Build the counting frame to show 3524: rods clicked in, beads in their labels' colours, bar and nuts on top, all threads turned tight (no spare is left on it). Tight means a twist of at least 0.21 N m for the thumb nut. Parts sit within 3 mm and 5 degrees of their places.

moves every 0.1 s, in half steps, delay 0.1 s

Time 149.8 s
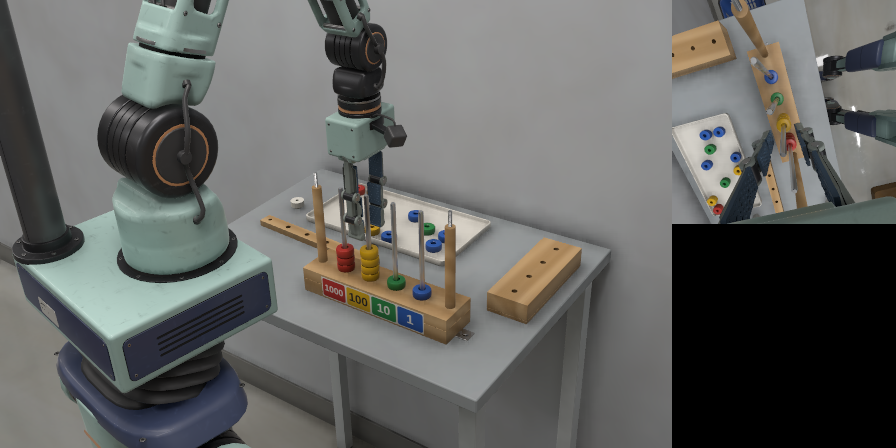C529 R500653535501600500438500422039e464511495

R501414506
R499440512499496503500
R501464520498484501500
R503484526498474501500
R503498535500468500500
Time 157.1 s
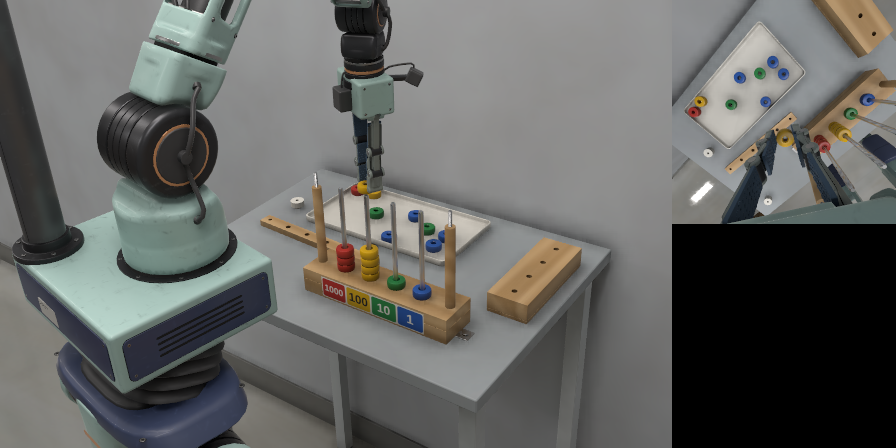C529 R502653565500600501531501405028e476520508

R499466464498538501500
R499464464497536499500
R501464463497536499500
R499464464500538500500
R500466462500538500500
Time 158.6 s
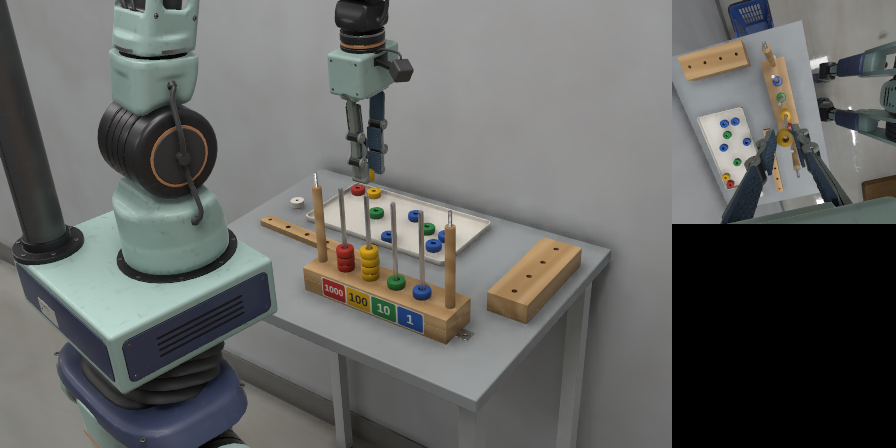C529 R502636534499600500438500421028e457507488

R500516500499500498500
R500506500
hold
hold
hold
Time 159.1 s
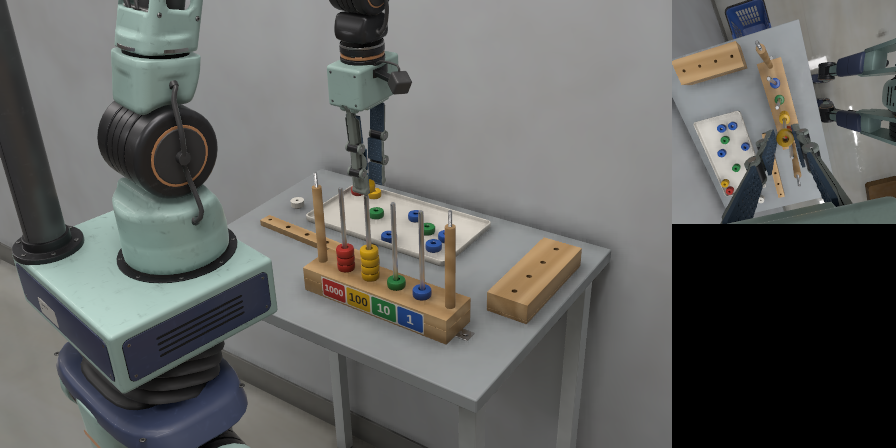C529 R502639534500600500438500422028e458508489

R500508500
R500518500
R500526500
R500534500
R500552500e538514520
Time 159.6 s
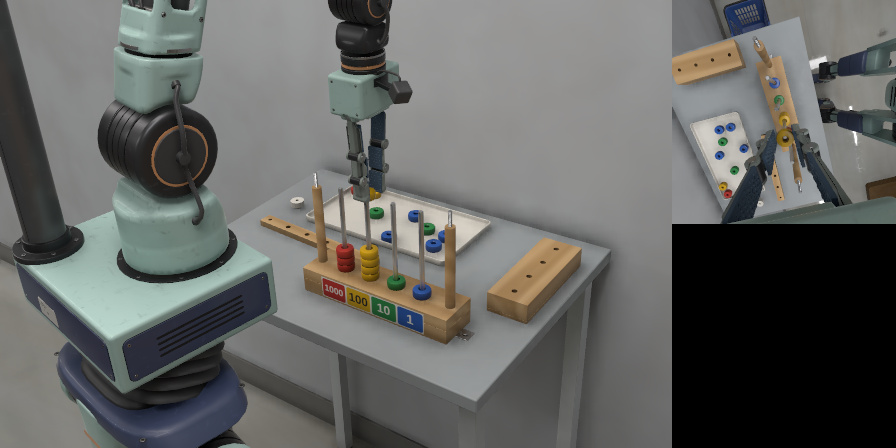C529 R502644534500600499438500422028e461509492

R500568500e547522529
R502574499e549526540
R500570500
R500552500502500499500
R500532500
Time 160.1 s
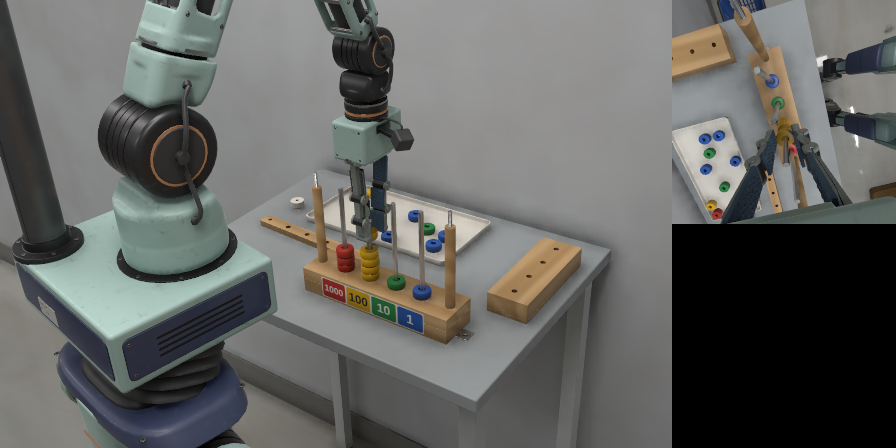C529 R502662534500600500438500422028e474516501

R500514500
hold
hold
hold
R500500500500500500511
hold
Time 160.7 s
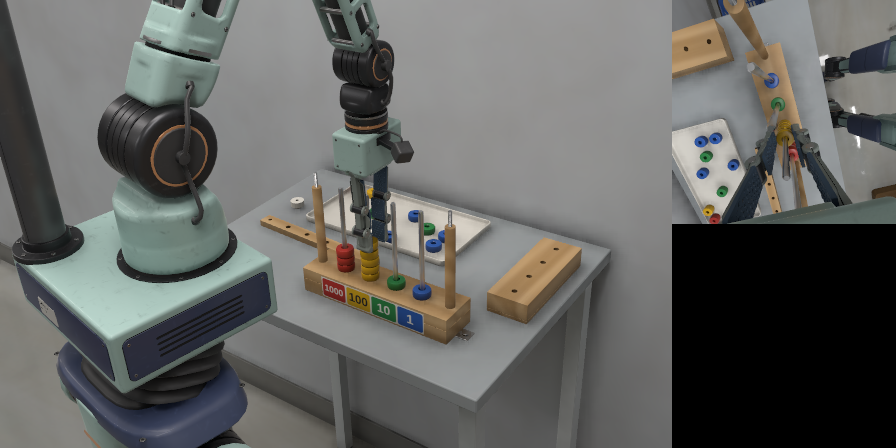C529 R502664534500600500438500422029e475517502

hold
hold
hold
hold
R500486500
R500468500
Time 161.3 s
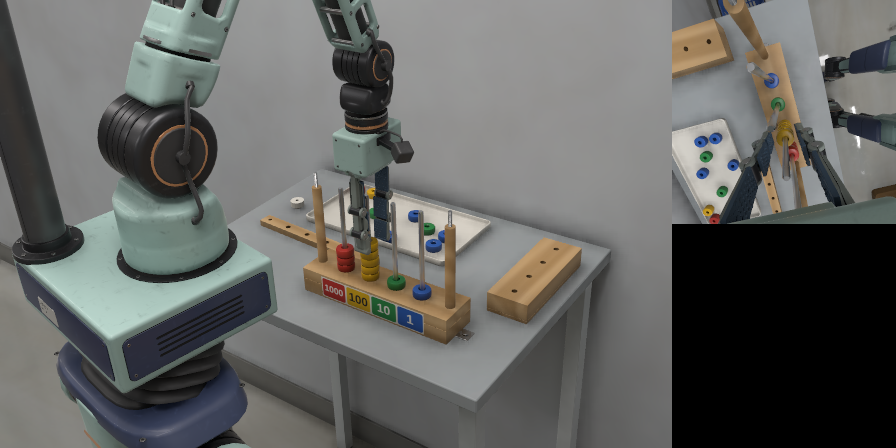C529 R502663534500600500438500422039e474516502

R500442500
R500420500
R500406500
R500404504
R509426520
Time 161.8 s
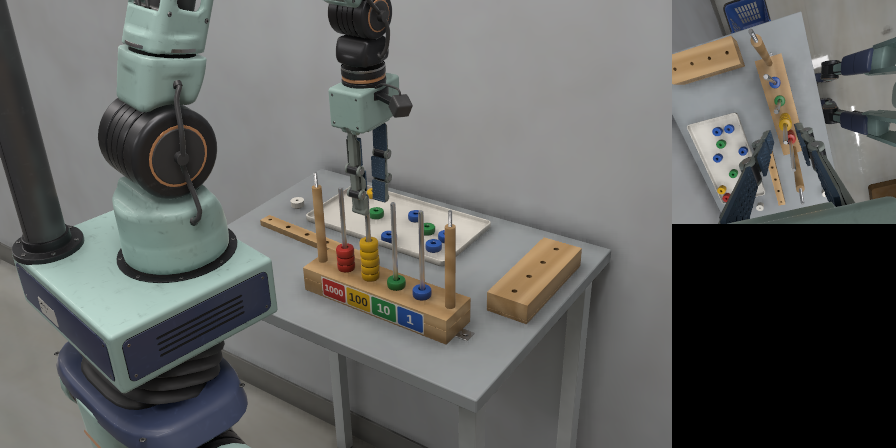C529 R502641534501600501438501422039e460508489

R520456541
R533494566
R542526582
R543550584
R539562581
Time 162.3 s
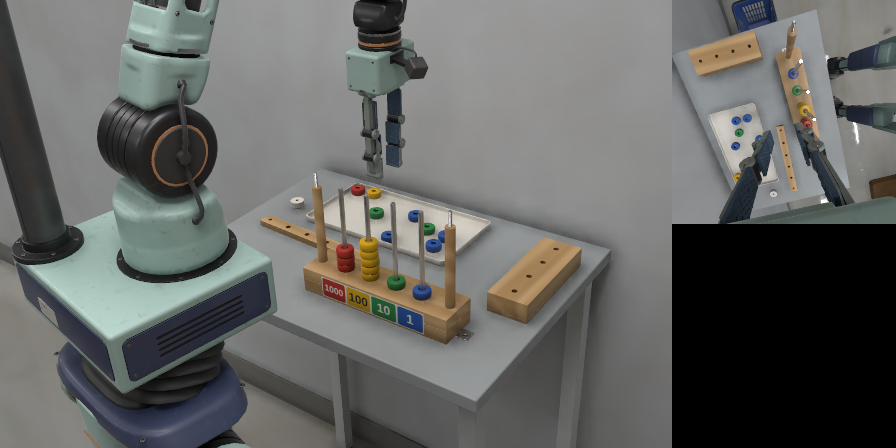C529 R511641551500600499438499422039e469514500

R539568577
R539570577
R538570579
R540568578e550572559
R539568577e546576557
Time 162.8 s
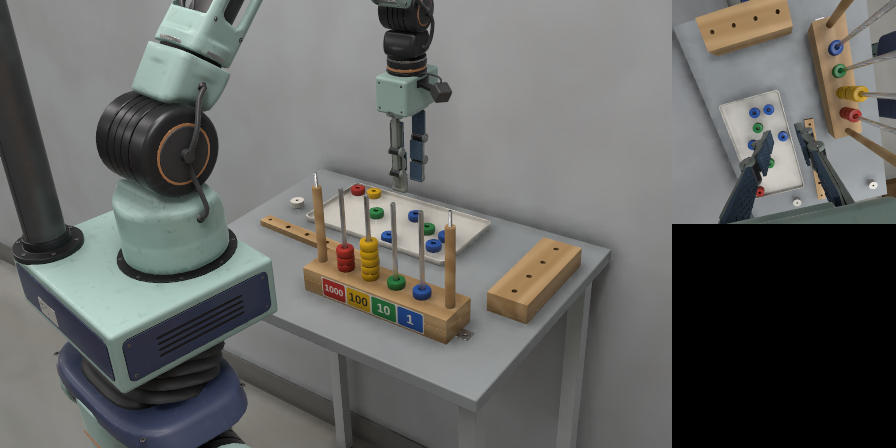C529 R521660573499600499438499421039e484532519

R537570573
R530574559
R520576541
R511562521504502498500
R506540506
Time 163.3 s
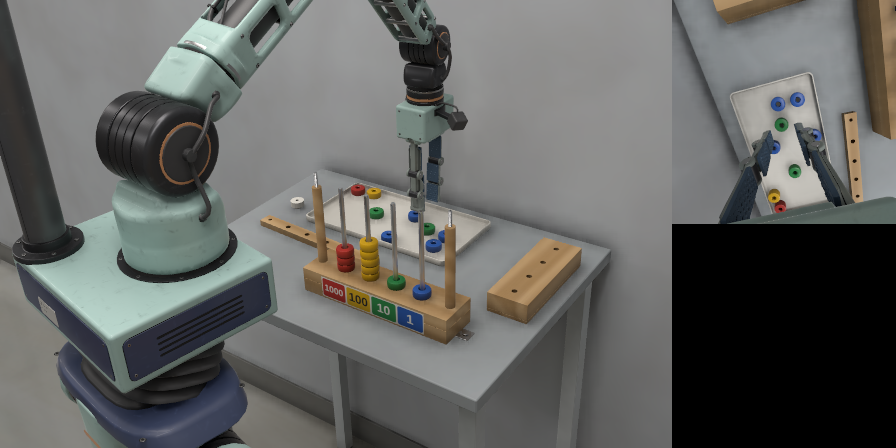C529 R528678586499600499438499422039e492551532

R503518501
hold
hold
hold
hold
R500508500
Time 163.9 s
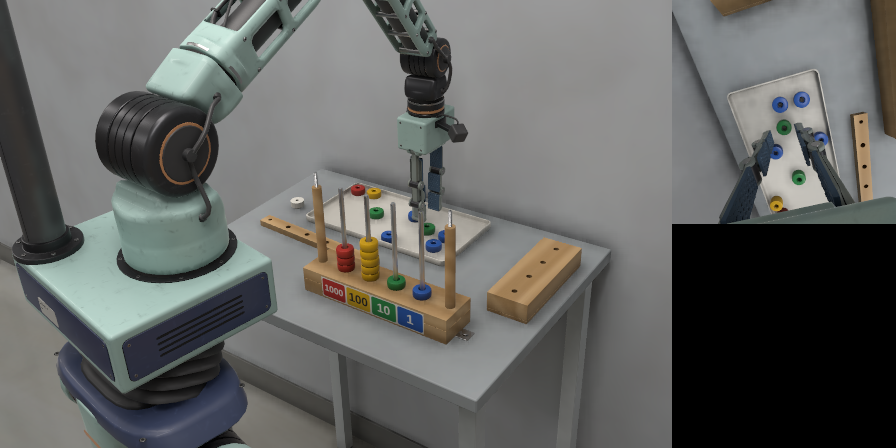C529 R528681586500600500437500422039e492552532

R500516500
R500526500
R500534500
R500530500
R500520500
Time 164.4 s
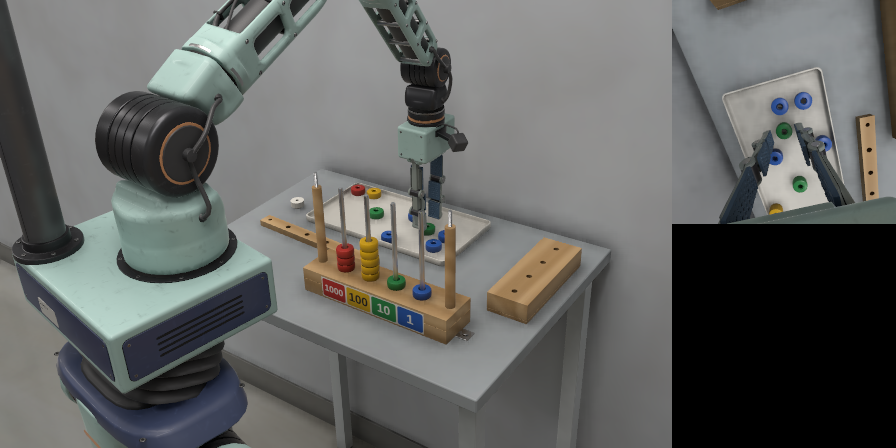C529 R528687586500600500437500422039e494556534

R500508500
hold
R500500500
R500500500500500500483
hold
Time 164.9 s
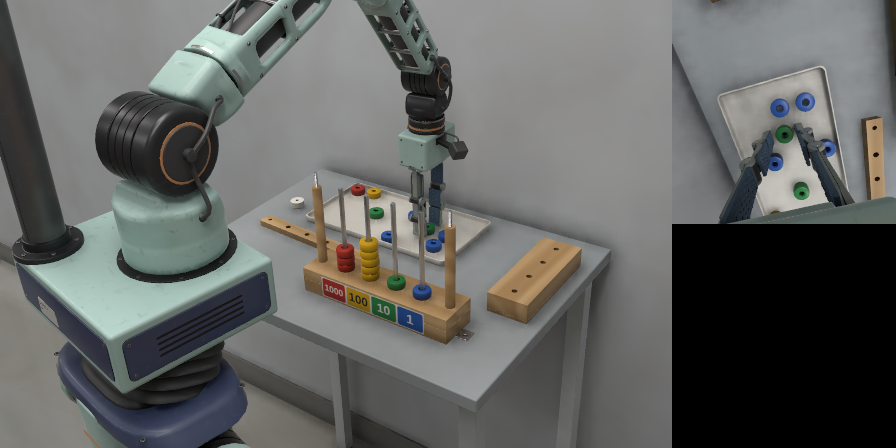C529 R529689586500600500437500422039e494557535

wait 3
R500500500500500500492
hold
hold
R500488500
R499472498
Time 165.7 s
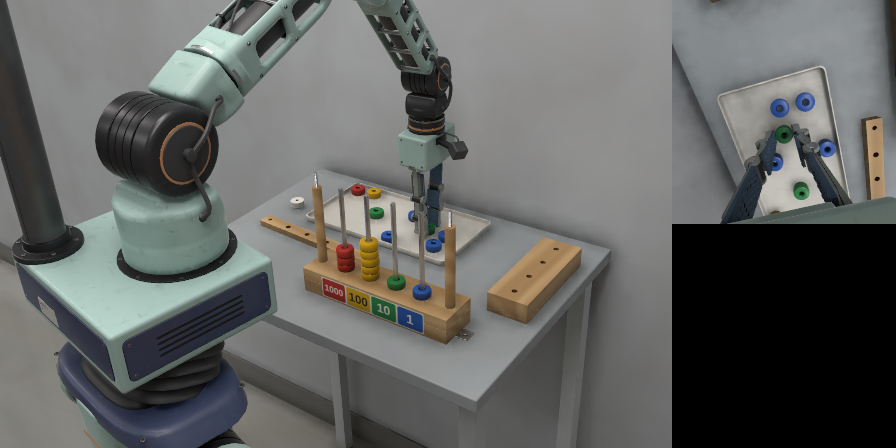C529 R529689586500600500437500422029e494556534

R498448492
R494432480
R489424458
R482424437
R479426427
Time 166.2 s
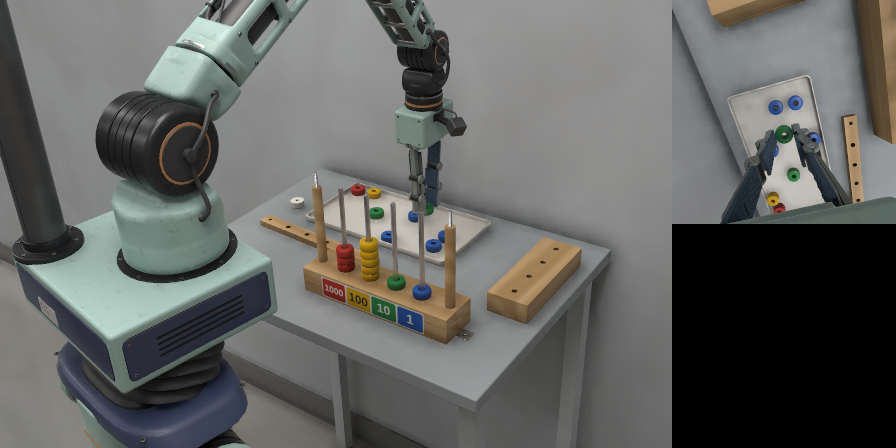C529 R527672580501600501437501422030e489540525

R478430426
R477432424496498502500e474434435
R477430424
R479430423
R478430426
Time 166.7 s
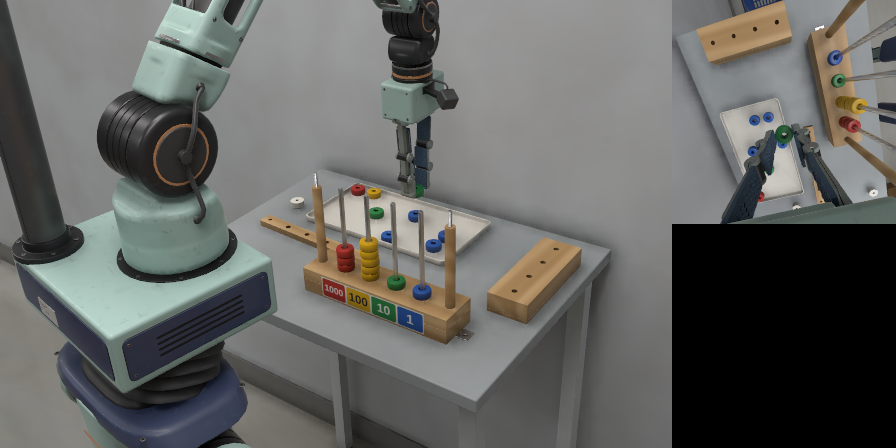C529 R520653559501600501438501422029e479521507

R478432426
R478434421
R476444418
R474458414
R478484426
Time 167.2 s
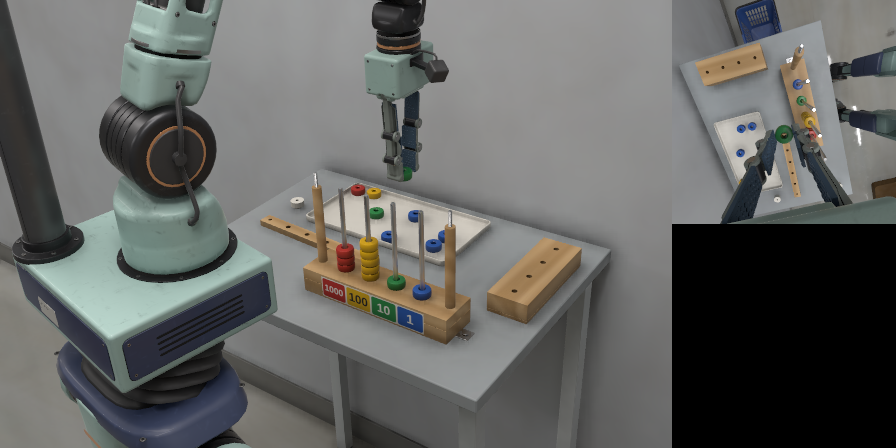C529 R514636538501600501438501422029e463509489

R484506441
R491520466
R495524487
R499516498
hold
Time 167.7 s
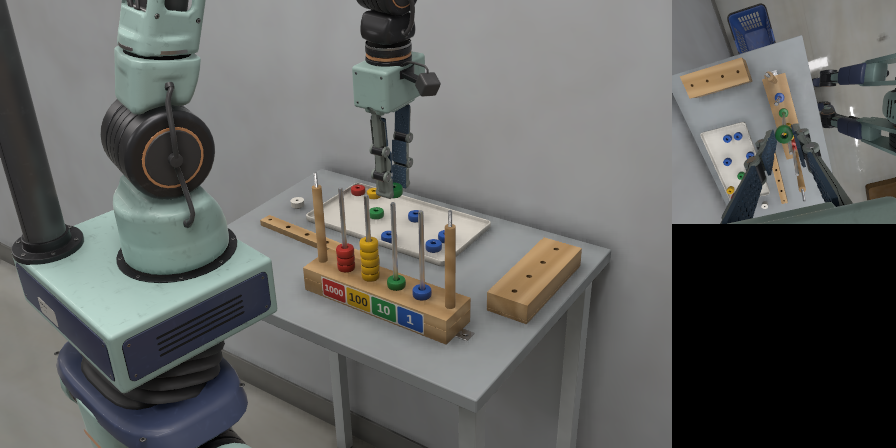C529 R510638527500600500438500422029e461508487

R500500500
hold
hold
R500508500
R500518500
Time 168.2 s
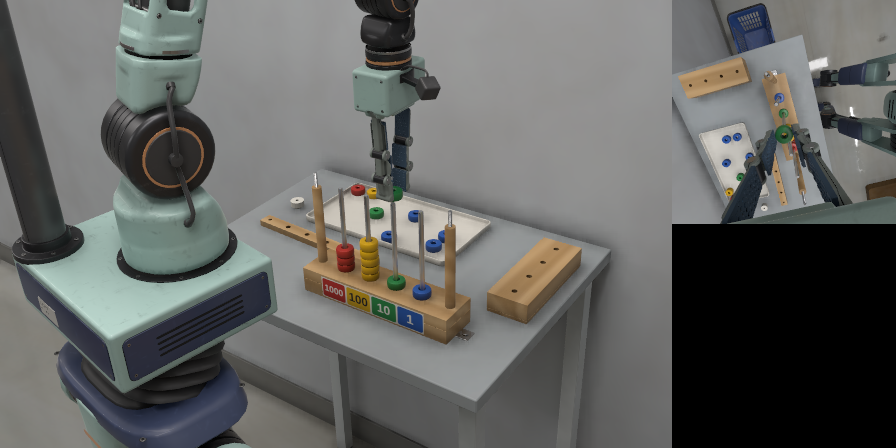C529 R510639527500600500438500422029e462508487

R501526502
R501532502
R500550500
R500568500
R502584499
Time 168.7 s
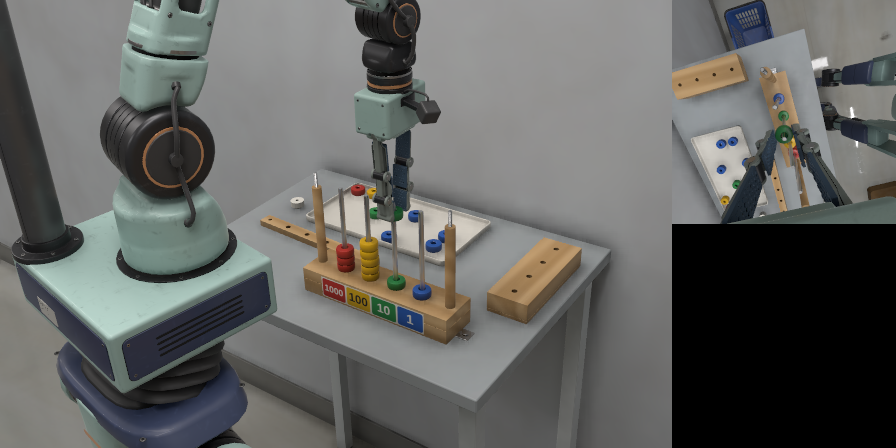C529 R511651527500600500438499422029e470512493

R500592500
R500588500502500499500
R500576500
R499554498
R500532500
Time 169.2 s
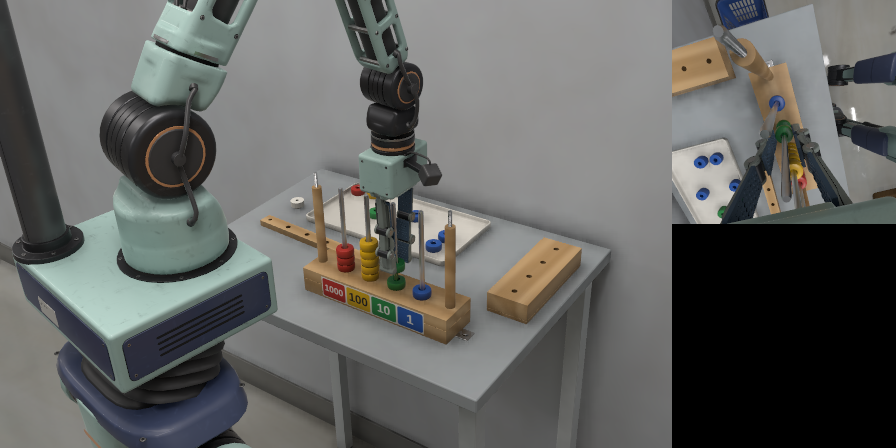C529 R511673527500600500438500422029e485522504

R500512500
hold
hold
R500500500
R500500500500500500510
hold
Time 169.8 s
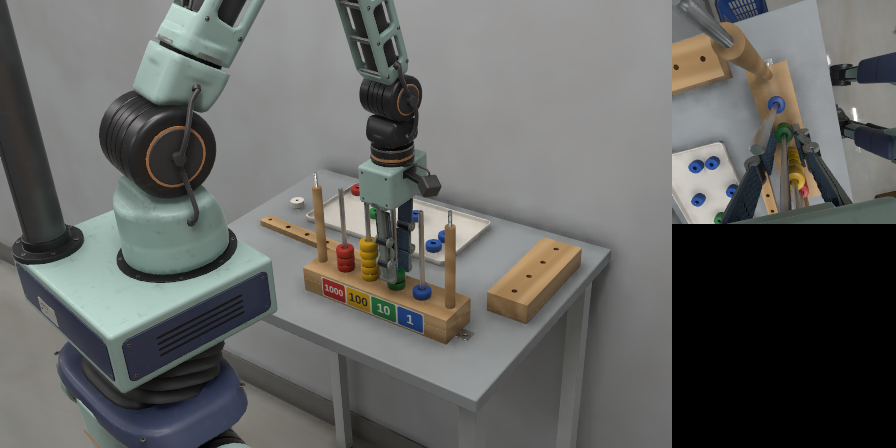C529 R511675527500600500438500422030e486523505

hold
hold
hold
hold
R500488500
R500470500
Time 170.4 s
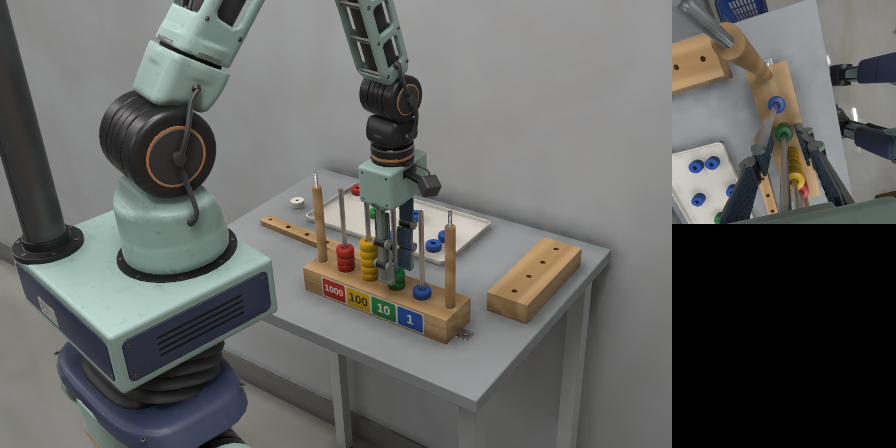C529 R511674527500600500438500422039e485523504

R500440500
R500418500e448456451
R498400501e437454443
R500394500
R501398502
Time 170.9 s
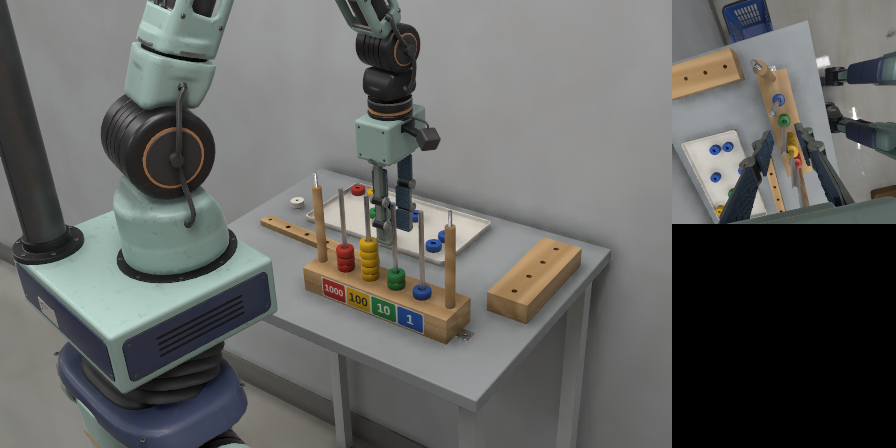C529 R511651527500600501438501422039e469511491

R501410506
R508436519499494503500
R516464534498484501500
R527492558498474501500
R532512576498468501500
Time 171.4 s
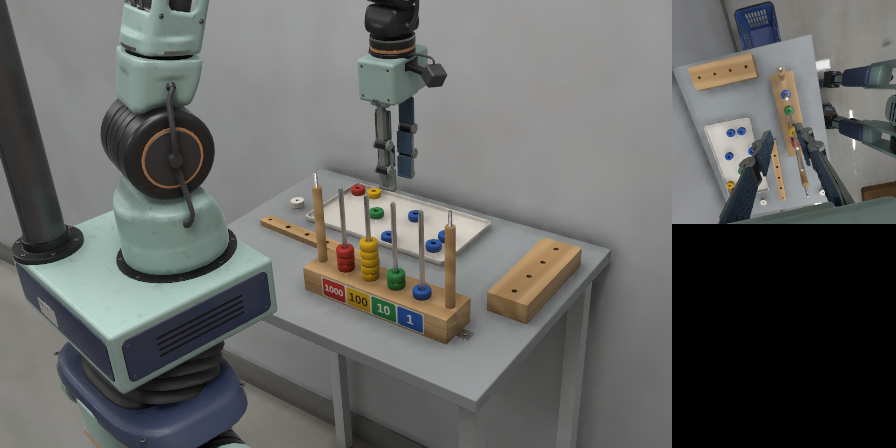C529 R514636534500600500447500415039e464509489

R534534580500464500500
R533550573502462499500
R529564566503462501500
R527576563502460499500
R527580563502460499500
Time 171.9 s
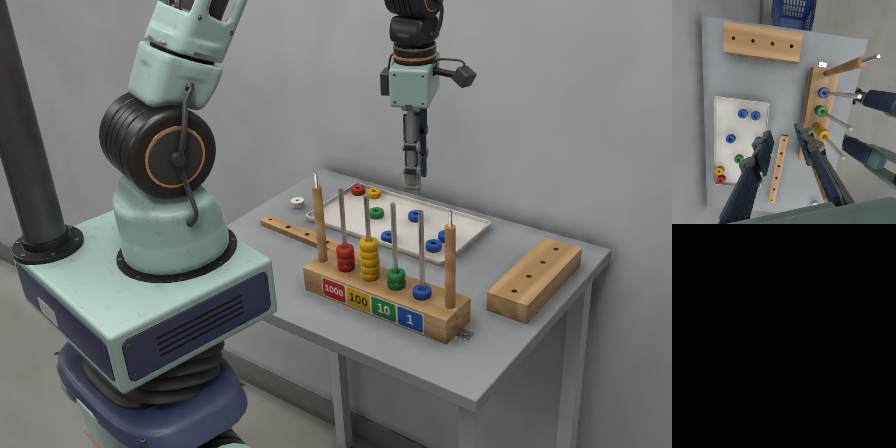C529 R522650554499600499480499402039e482521504

R527578563502462499500
R526580561504462498500
R524580557504464498500
R518578542502472499500e541566535
R512574527502482499500e535558527
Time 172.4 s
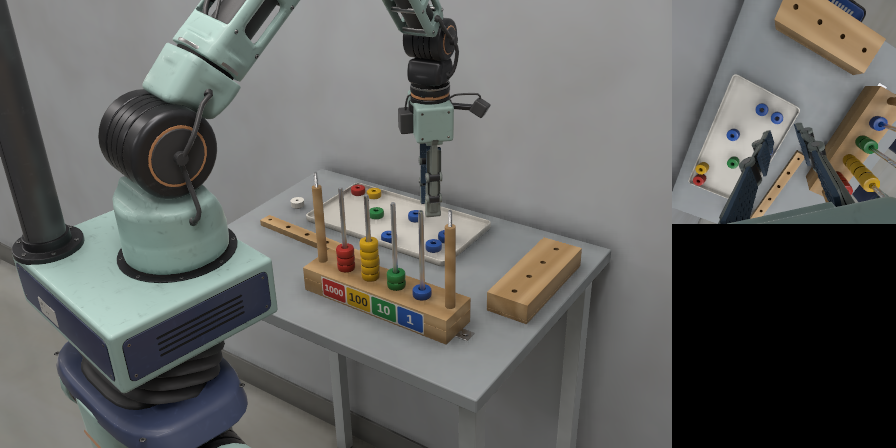C529 R529672569499600499513499401039e496540517

R507558512
R503538505
R500518500
R500504500
hold
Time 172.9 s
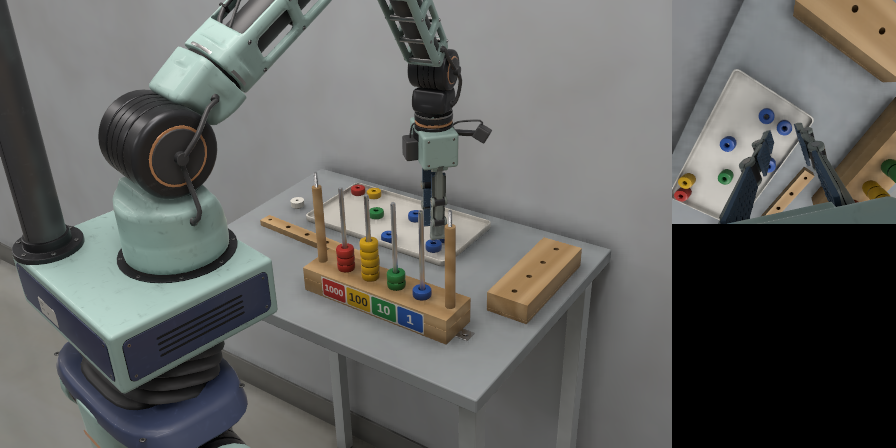C529 R530681571500600500516500401039e499546521

hold
hold
R500506500
R500516500
R500528500
R502534499
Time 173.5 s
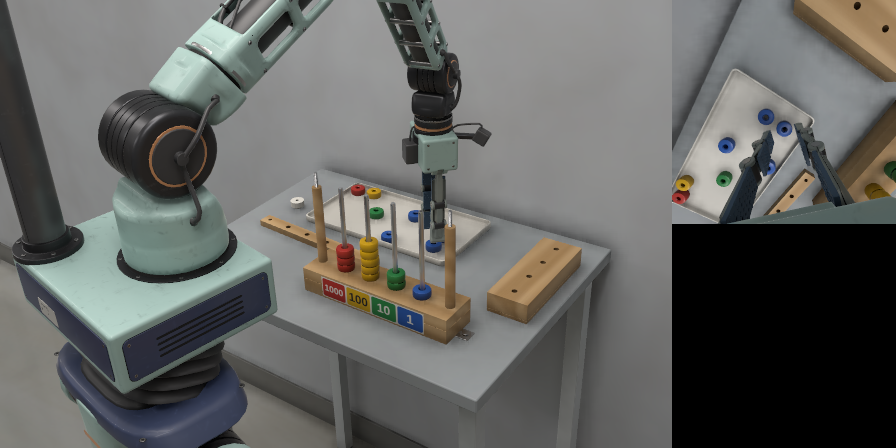C529 R530684571500600500516500401039e500548522

R502528499
R500518500
R498510501
hold
hold
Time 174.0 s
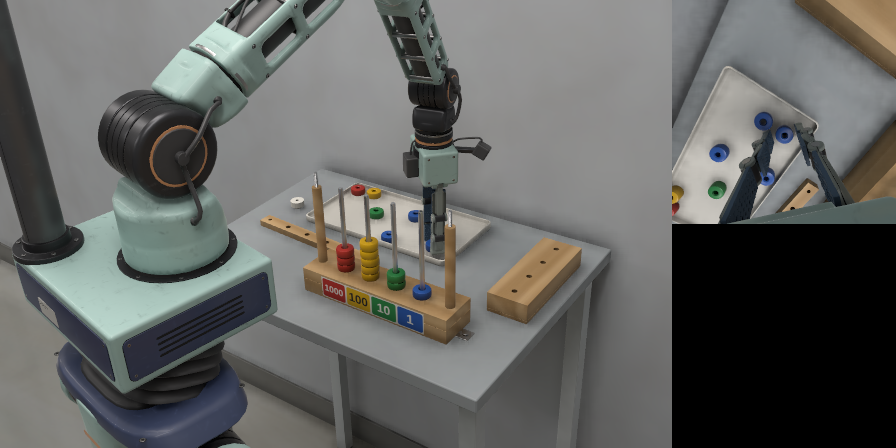C529 R530689571500600500516500401039e501551523

R500500500500500500483
hold
hold
hold
hold
hold
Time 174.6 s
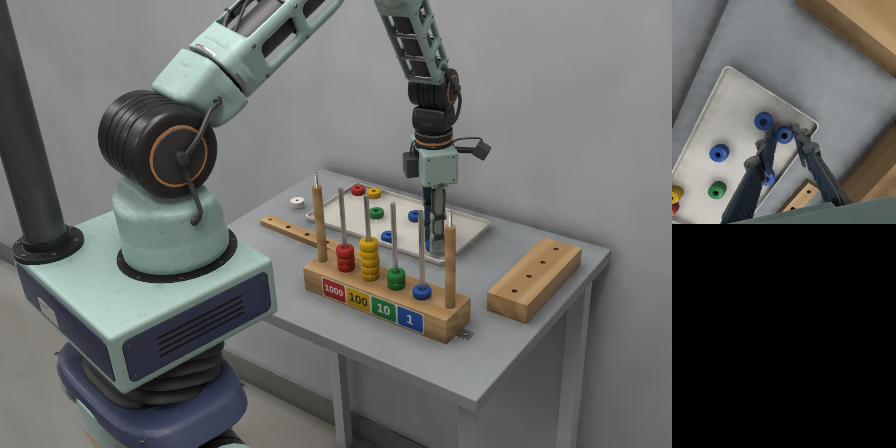C529 R530689571500600500516500401029e501552523

R500500500500500500492
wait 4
R500486500500502500500
R501468497500506500500
R499444489500514500500
R496426475500522500500
R491416455500528500500
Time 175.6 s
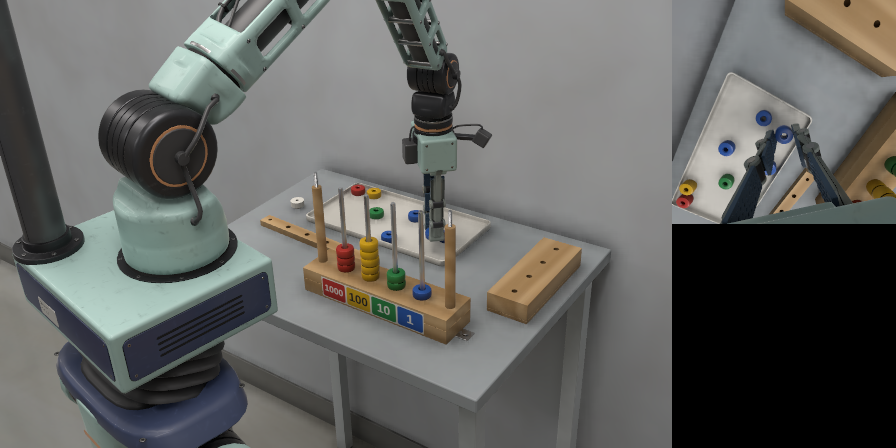C529 R530678568500600500506500400029e497542519

R489416438498532501500
R489420429498534501500
R487422425498534501500
R485422426499532503500
R487420425497532504500
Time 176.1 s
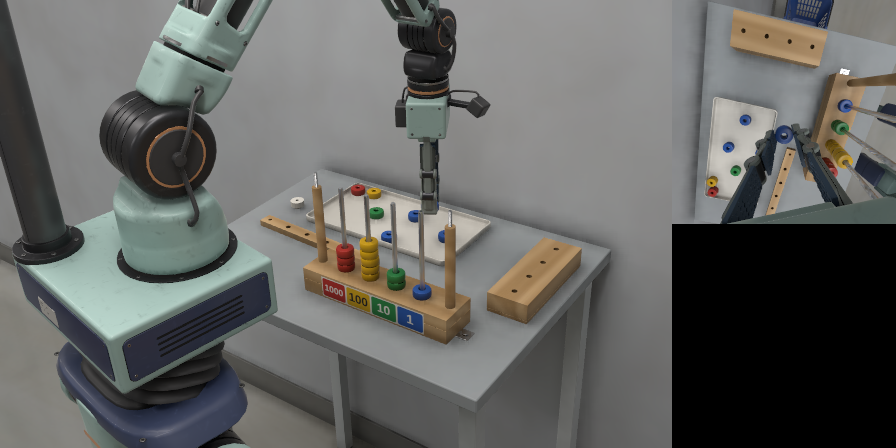C529 R526655550501600501476501403029e484523504

R489420424496534502500
R486422423498534501500
R484430420498534501500
R487444416498534501500
R488470423498528501500
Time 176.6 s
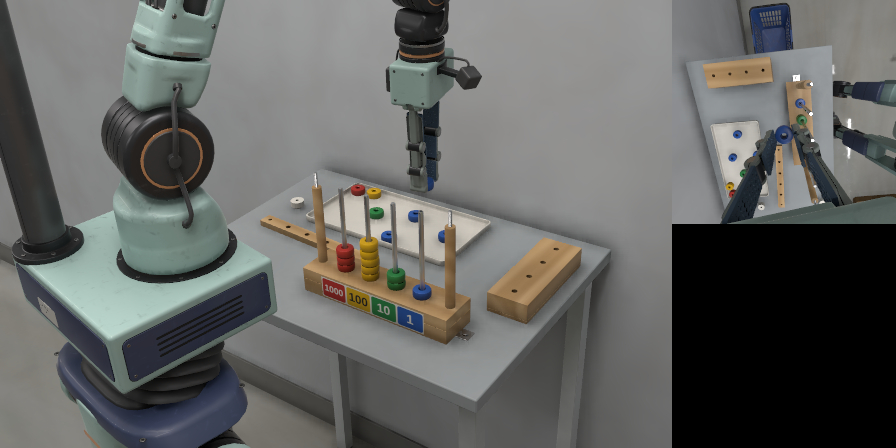C529 R522636528501600501446501416029e467510488

R489498438498520501500
R494518464498512501500
R500526487
R501518497
hold
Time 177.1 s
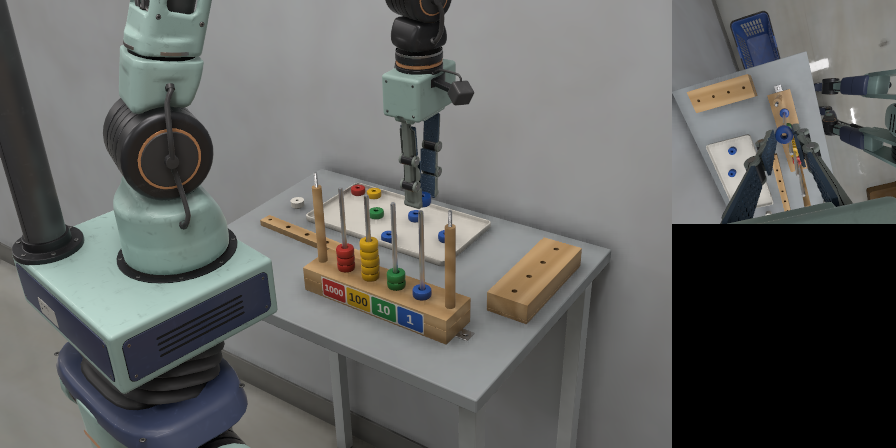C529 R521639519500600500438500422029e465509486

R500500500500500500500
R500500500
hold
hold
R500508500
R497516499
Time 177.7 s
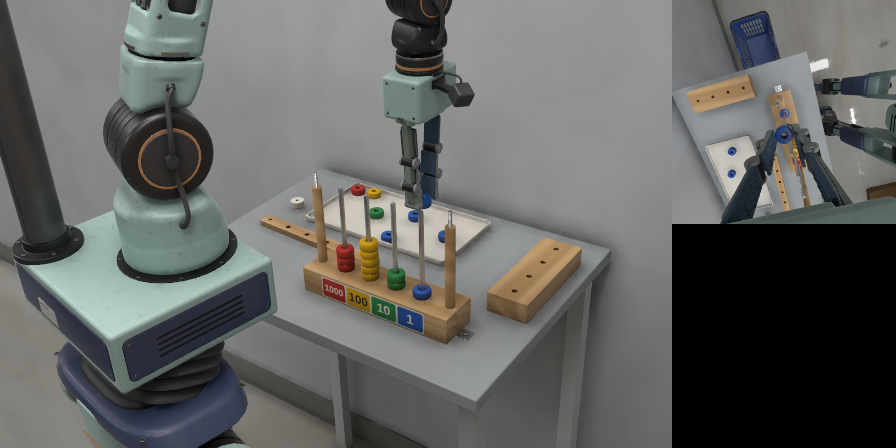C529 R521639519500600500438500422029e466509486

R497524499
R500532500
R500550500e538516511
R500568500
R502582499
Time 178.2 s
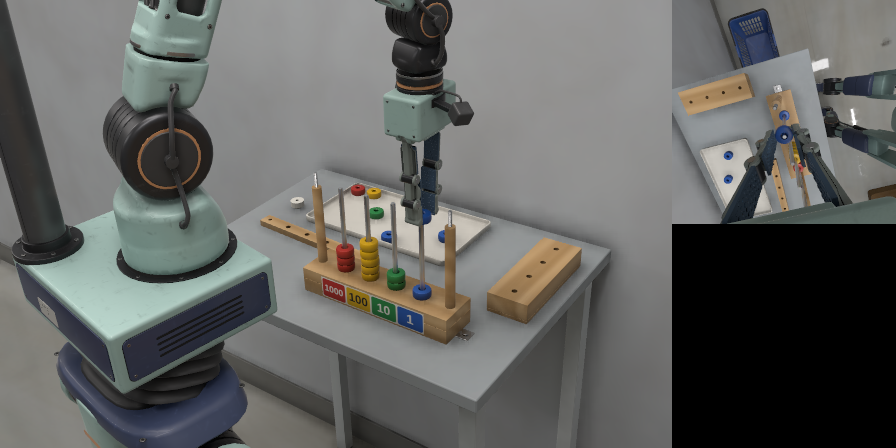C529 R520649519500600500438500422029e474513489

R500592500
R500590500
R499578498
R499554498
R500532500
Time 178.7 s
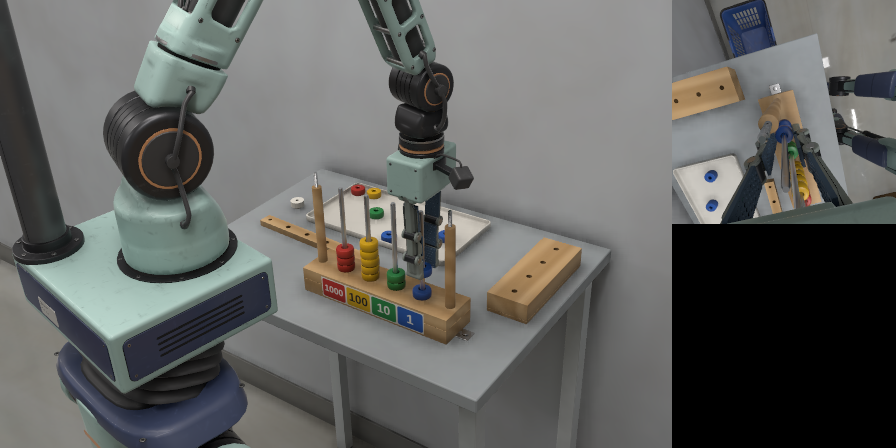C529 R520672519500600500438500422029e489523498

R500514500
hold
hold
R500500500500500500510
R500500500
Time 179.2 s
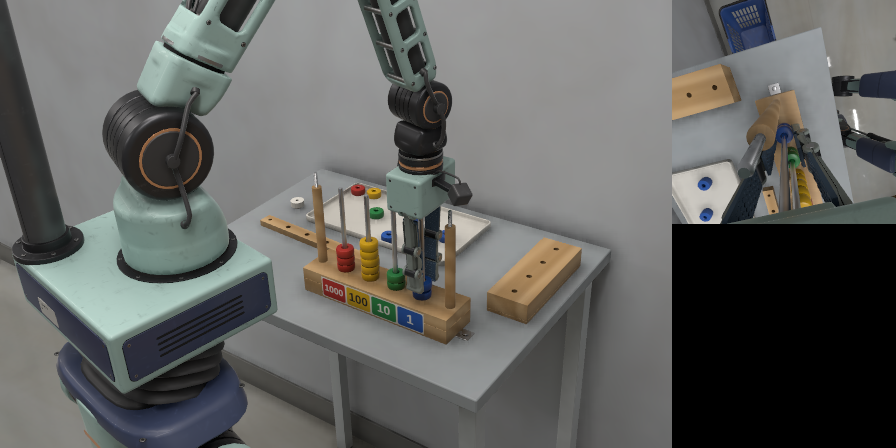C529 R520675519500600500438500421030e490525499

hold
hold
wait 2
R500486500
R500470500
R499444498
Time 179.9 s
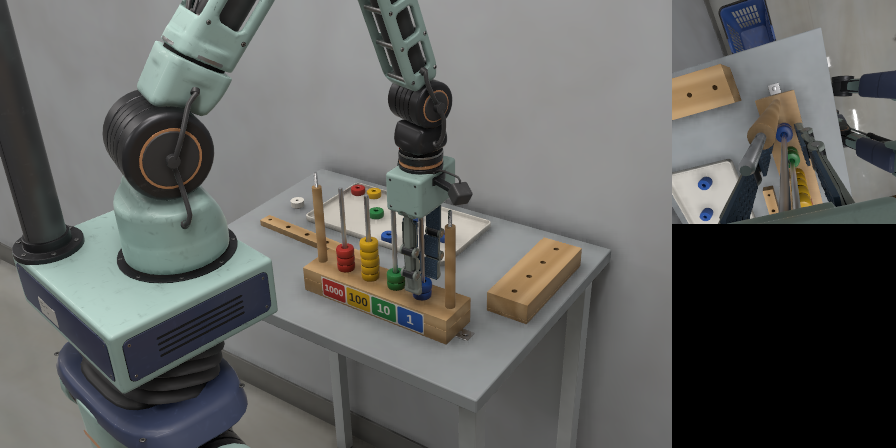C529 R521673519500600500438500421039e488523498

R500420500
R500402500
R501394502
R499396503
R501406506
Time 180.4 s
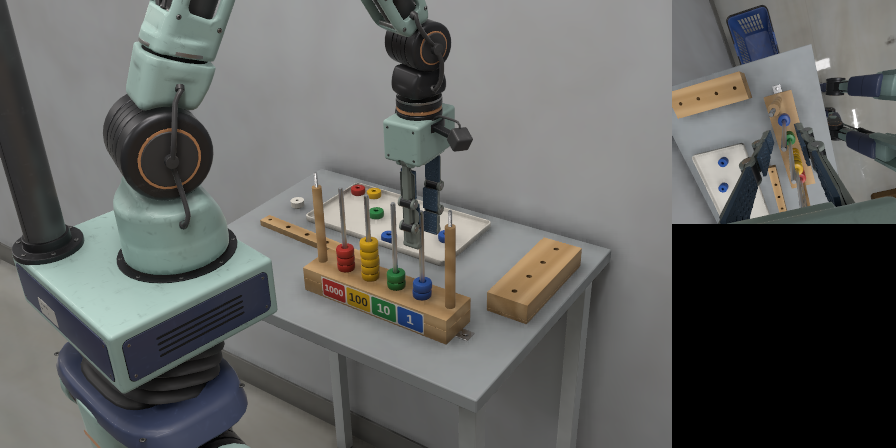C529 R520648519501600500438501422039e469511488

R508434527
R516464555
R522502579
R524532591e561532546
R524552591
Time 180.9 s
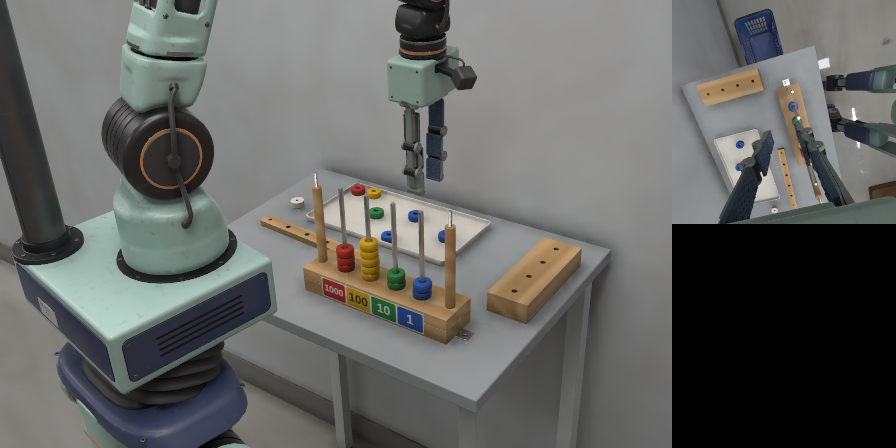C529 R524638532500600500438500422039e472513493

R524562587
R521566586
R523566585
R525566584
R525566584
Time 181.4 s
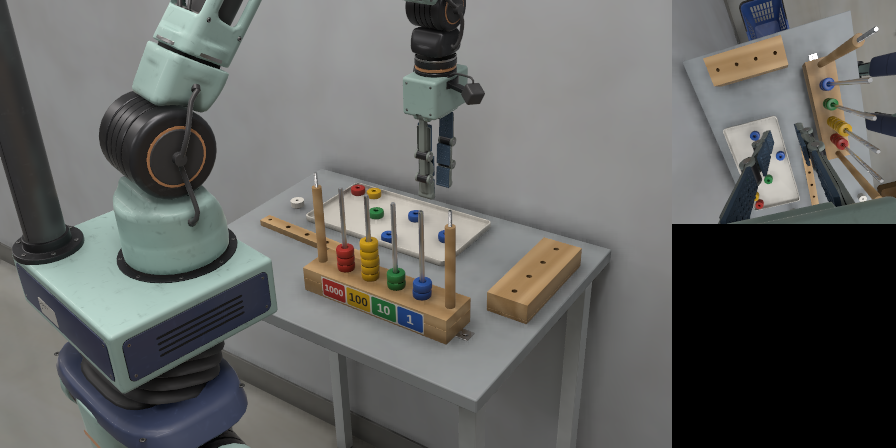C529 R530655556499600499438499422039e487528511

R523568585
R521568582
R517574566
R513576545
R508560523
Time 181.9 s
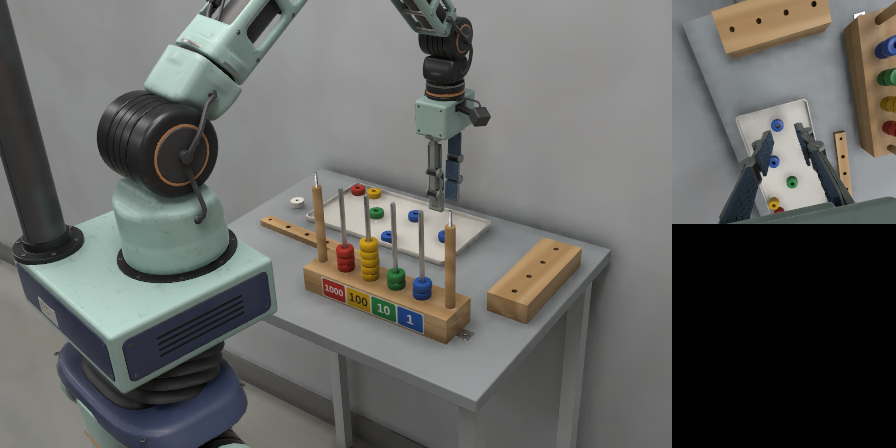C529 R536674576499600499438499421039e495548527

R505538509
R503518501
hold
hold
hold
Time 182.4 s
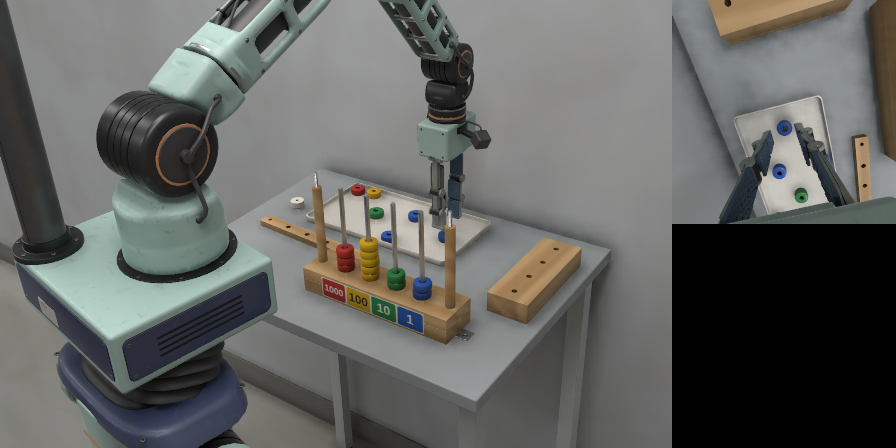C529 R537681579500600500438500421039e496551528

hold
R500506500
R500514500
R499526498
R499534498
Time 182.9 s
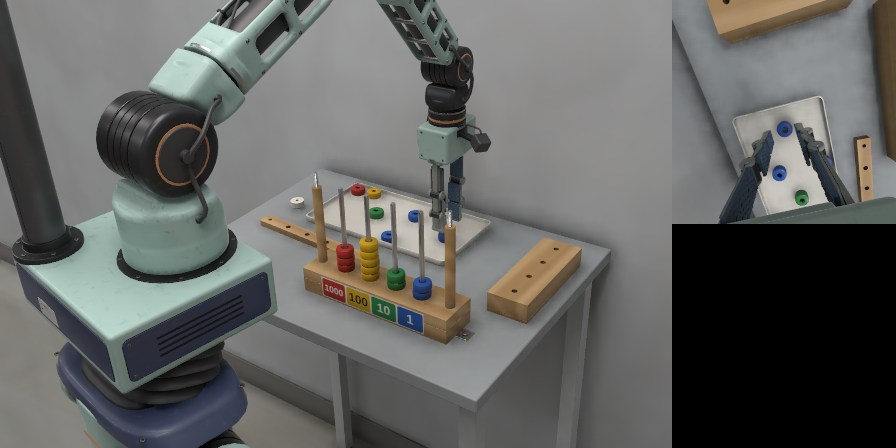C529 R537684578500600500438500421039e497553529

R500530500
R501520502
R500510500
hold
hold
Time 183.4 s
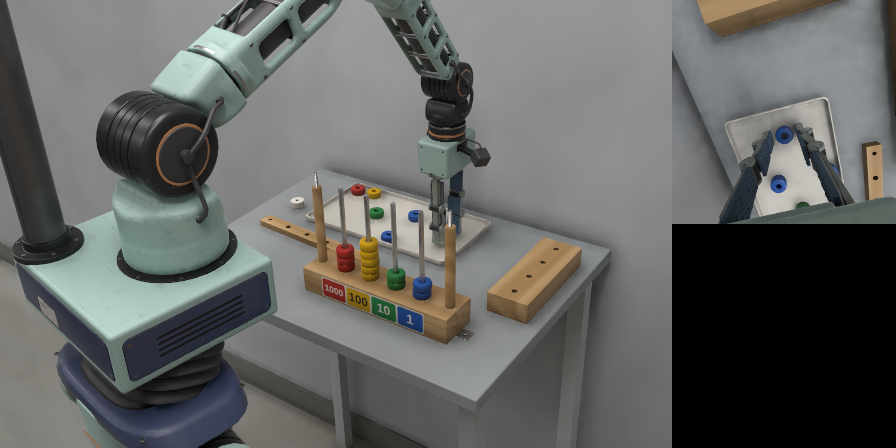C529 R536689578500600500438500421039e498556530

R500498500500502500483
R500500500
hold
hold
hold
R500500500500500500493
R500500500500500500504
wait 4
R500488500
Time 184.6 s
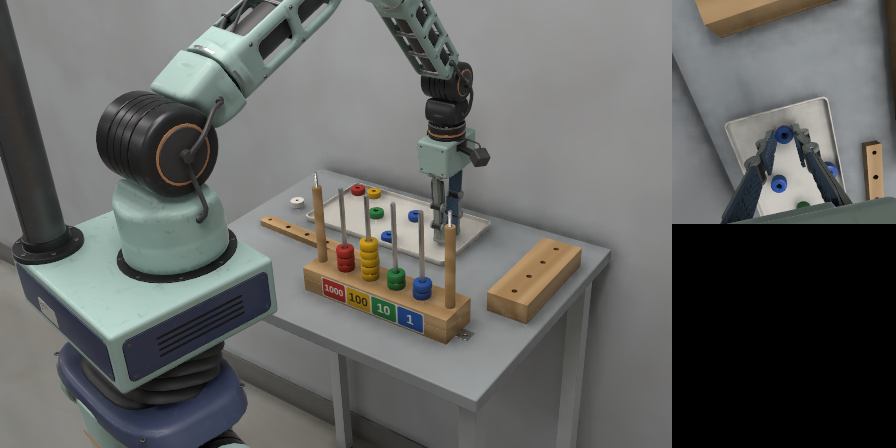C529 R536689578500600500437500422029e498556530

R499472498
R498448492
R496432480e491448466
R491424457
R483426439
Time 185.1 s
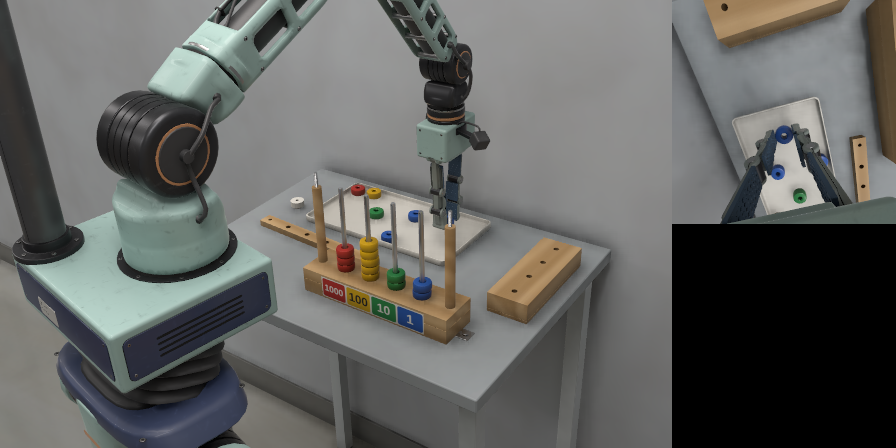C529 R536677575501600500437501422029e495544524

R480426429499498503500
R480428425
R480430425
R479432427
R481432426
